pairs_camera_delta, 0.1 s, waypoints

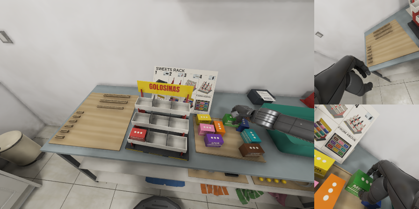R 440 80 663, 5 57 82, 19 -81 55, 28, tips 15 17 124, 15 75 125, 6 45 63, -10 41 57, -22 41 51. L -462 150 310, 0 73 68, 20 67 -72, 18, tips 13 -29 124, 21 -62 125, 4 -62 125, -10 -40 66, -22 -39 60. Base. Camera 612, 0 -73 -68

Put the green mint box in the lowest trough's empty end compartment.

R: position x=-4 y=-10 z=-11 rotation rx=-0.5 ry=+0.0 rz=+0.7 grip=-15 thumb thumb_x=+2 thumb_y=+24 thumb_z=-5 index index_x=+3 index_y=-22 index_z=-5 middle middle_x=+0 middle_y=+0 middle_z=+0 ring ring_x=+0 ring_y=+0 ring_z=+0 little little_x=+1 little_y=-1 little_z=+1 | L: position x=+0 y=+0 z=+0 rotation rx=-0.1 ry=+0.3 rz=+0.5 grip=-1 thumb thumb_x=+1 thumb_y=+1 thumb_z=+0 middle middle_x=+1 middle_y=-1 middle_z=+0 ring ring_x=+0 ring_y=+0 ring_z=+0 little little_x=+0 little_y=+0 little_z=+0 | base forward=+0 left=+0 turn_left=+0.0
